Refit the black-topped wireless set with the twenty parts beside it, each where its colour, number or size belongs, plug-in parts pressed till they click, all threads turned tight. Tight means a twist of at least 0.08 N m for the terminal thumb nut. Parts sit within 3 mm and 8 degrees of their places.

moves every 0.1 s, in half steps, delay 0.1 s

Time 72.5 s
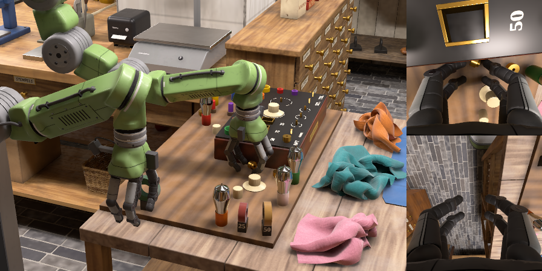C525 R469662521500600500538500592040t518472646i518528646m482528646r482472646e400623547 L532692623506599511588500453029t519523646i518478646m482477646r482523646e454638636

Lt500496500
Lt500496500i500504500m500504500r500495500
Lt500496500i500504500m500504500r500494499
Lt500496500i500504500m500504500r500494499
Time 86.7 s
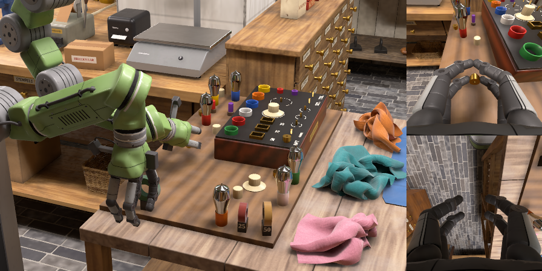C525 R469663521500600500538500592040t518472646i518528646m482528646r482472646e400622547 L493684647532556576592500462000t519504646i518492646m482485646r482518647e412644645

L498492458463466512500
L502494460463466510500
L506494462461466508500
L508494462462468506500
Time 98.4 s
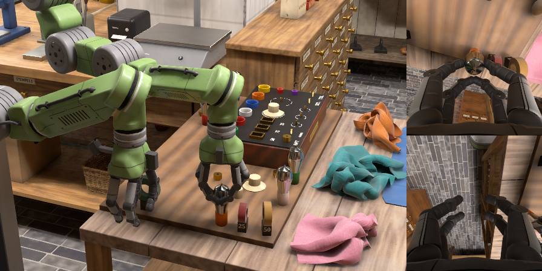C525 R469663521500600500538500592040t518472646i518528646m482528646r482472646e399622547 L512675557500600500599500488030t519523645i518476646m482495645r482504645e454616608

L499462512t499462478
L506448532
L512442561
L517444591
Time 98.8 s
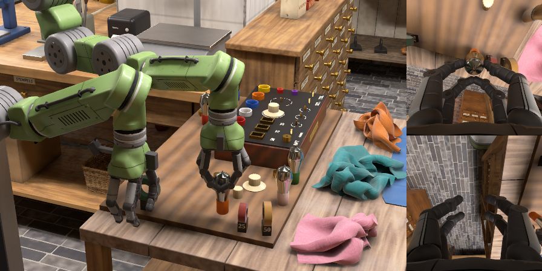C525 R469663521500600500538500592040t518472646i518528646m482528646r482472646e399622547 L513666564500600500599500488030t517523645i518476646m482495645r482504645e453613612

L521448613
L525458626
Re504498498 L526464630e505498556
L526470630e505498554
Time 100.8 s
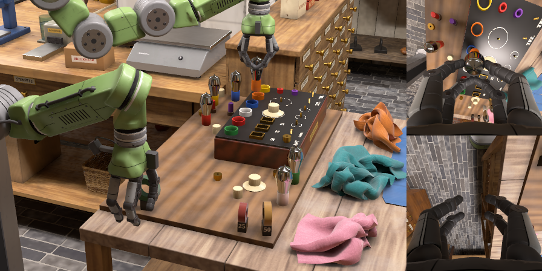C525 R469662522500600500538500592040t518472646i518528646m482528646r482472646e399622547 L542647695499600499599501488030t518523645i518476646m482495645r482504645e471604671

L512520563i498553463
L506524532i498553463
L501524510i498553463
L498516500i498553463
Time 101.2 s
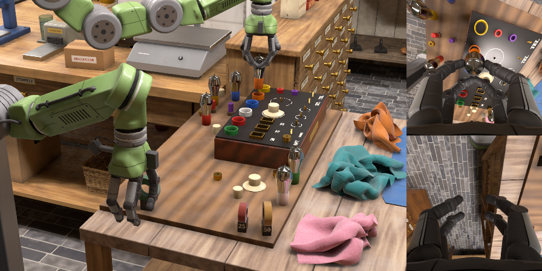C525 R469662522500600500538500592040t518472646i518528646m482528646r482472646e399622547 L544651704499600499599501488030t518523645i518476646m482495645r482504645e474604676

Li498553463
Li498553463
Li498553463
L496498498i498553462
Li498553462
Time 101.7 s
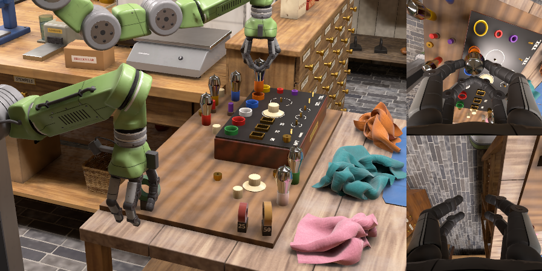C525 R469662522500600500538500592040t518472646i518528646m482528646r482472646e399622547 L544653704500600500599500488030t518523645i518476646m482495645r482504645e473606676

Li498553462
Li498553462
Li498553462
Li498553462
Li498553462
L496498498i498553462
L496500496i498553462
L496506496i498553462
L496510498i498553462
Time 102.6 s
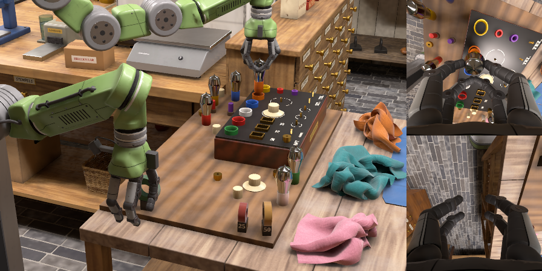C525 R469662522500600500538500592040t518472646i518528646m482528646r482472646e399622547 L544653703500600500599500488030t518523645i518476646m482495645r482504645e473606676

L496516498i498553462
L496520498i498553462
L496524498i498553462
L496524500i498553462
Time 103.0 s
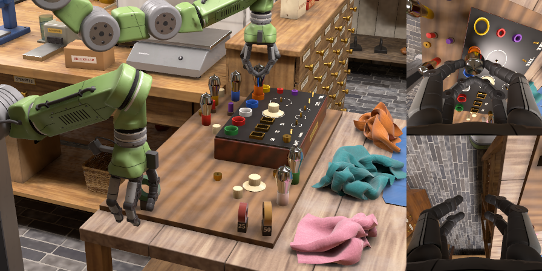C525 R469662522500600500538500592040t518472646i518528646m482528646r482472646e399622547 L543658703500600500599500488030t518523645i518476646m482495645r482504645e473610675

L496526500i498553462
L496534498i498553463
L496538498
hold
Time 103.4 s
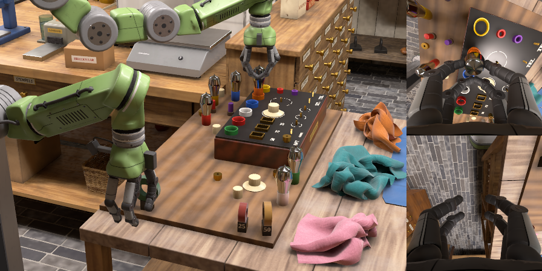C525 R468662521500600500538500592040t518472646i518528646m482528646r482472646e399622547 L544659703502600502599499488030t518523645i518477645m482495645r482504645e473611675

L496528500
L496516500
L496504500
L496494500
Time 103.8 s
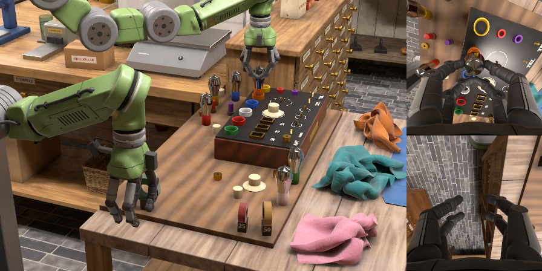C525 R469663521500600500538500592040t518472646i518528646m482528646r482472646e400622547 L544658703501600502599499488030t518523645i518477645m482495645r482504645e473611675

L496490500
L496490500
hold
hold
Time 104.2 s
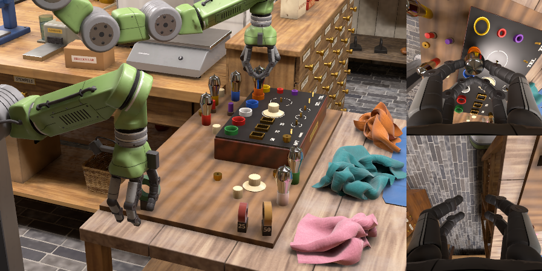C525 R469662522500600500538500592040t518472646i518528646m482528646r482472646e399622547 L544658703500600500599500488030t518523645i518477646m482495645r482504645e473610675

Lt500477491i500534485m500530481r500470480
Lt500498500i500504500m500504499r500496499
Lt500501500i500499500m500499500r500501500
Lt500501500
Lt500501499i500499499m500499499r500501499
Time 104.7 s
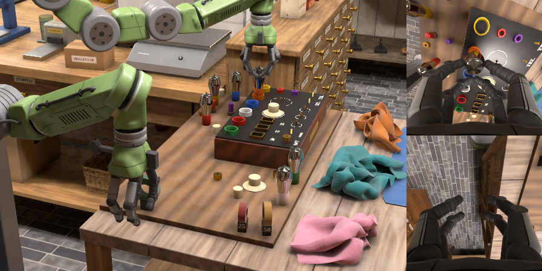C525 R469662522500600500538500592040t518472646i518528646m482528646r482472646e399622547 L544657703500600500599500488035t518525646i518474647m482493646r482506646e473609675

Lt500502499i500498499m500499499r500501499
Lt500509500i500492500m500489500r500511500
Lt500510501m500481501r500518501
Lt500507501i500495500m500481501r500521501
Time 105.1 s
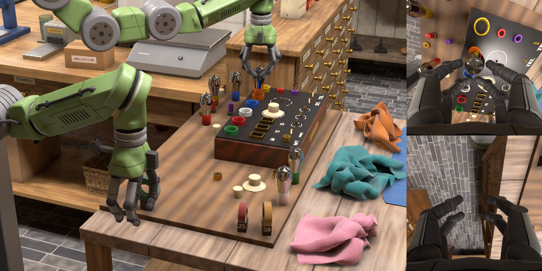C525 R469662522500600500538500592040t518472646i518528646m482528646r482472646e399622547 L544657703500600500599500488048t518532646i518469646m482484646r482515646e473609675

Lt500501501i500500501m500487501
L496488498t500497500i500502500m500493500
L496468498t500496500i500503500
L492448500t500496500i500502500
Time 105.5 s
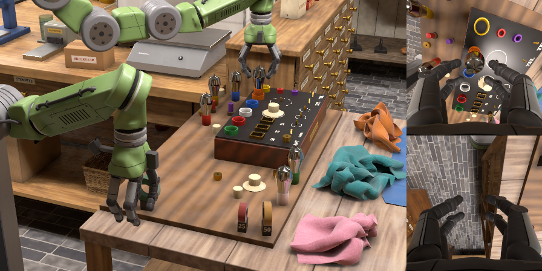C525 R469662522500600500538500592040t518472646i518528646m482528646r482472646e399622547 L544655703500600500599500488047t518532646i518469646m482471646r482529646e473608675

L484438501500498500500r500501500
L470446504500496502500t500496500i500504500m500504500r500495500
L451468507498492502500t500495500i500505500
L431498510496488500500m500504500
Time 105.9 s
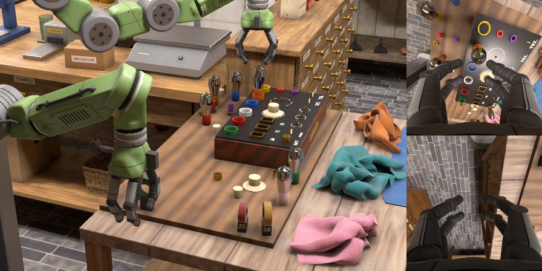C525 R469662521500600500538500592040t518472646i518528646m482528646r482472646e399622547 L538645704500600500600500491039t518527646i518472646m482473646r482526646e470603676

L409528515496484500500t500497499i500505499m500504499r500495499
L393552518494482502500t500486496i500520494m500520494r500480494
L389574518494480502500t500499500i500502500m500502500r500498500
L395588516494480502500t500490498i500514496m500514496r500486496
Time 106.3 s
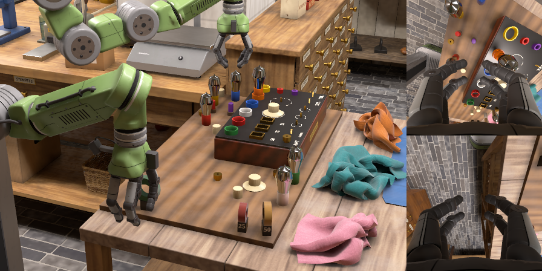C525 R469662522500600500538500592040t518472646i518528646m482528646r482472646e399622547 L521652707501600497600499502019t518518644i518484644m482483644r482515644e458610675

L407602515496484502500t500506502i500491503m500491503r500510503
L427606510496488502500
L450602507498492502500
L472584504498494500500
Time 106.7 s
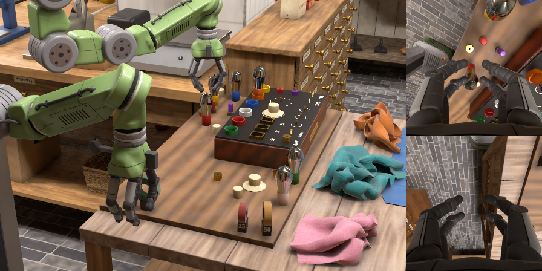C525 R469662522500600500538500592040t518472646i518528646m482528646r482472646e400622547 L503675710501600494599500513029t518523646i518478646m482478646r482522646e440629672

L486562501500498500500
L492538500
L496516500
hold
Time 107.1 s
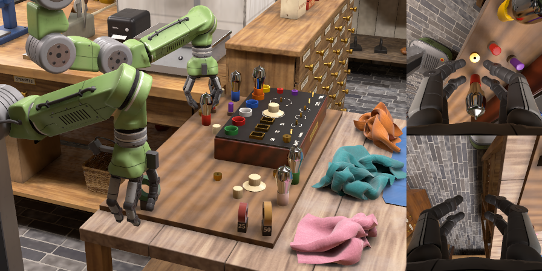C525 R469662522500600500538500592040t518472646i518528646m482528646r482472646e399622547 L502685710501600493599500514031t518523646i518476647m482476646r482524646e439634671

hold
L498498498
hold
hold
L496498496
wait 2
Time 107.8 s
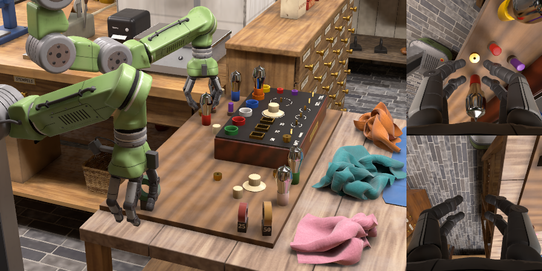C525 R469662522500600500538500592040t518472646i518528646m482528646r482472646e399622547 L502685710501600494599500514031t518523646i518476647m482476646r482524646e439634671

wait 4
L498498498
hold
hold
L498502500
L498508502
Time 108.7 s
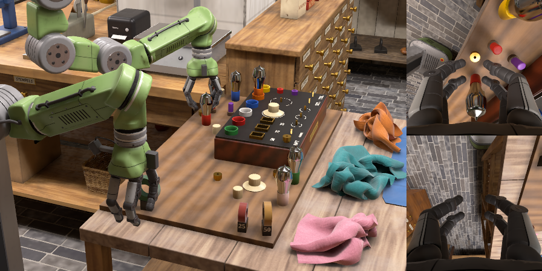C525 R469662522500600500538500592040t518472646i518528646m482528646r482472646e399622547 L502685710501600494599500514031t518523646i518476647m482476646r482524646e438634671

L498516502
L500522500
L498522500
L498518500
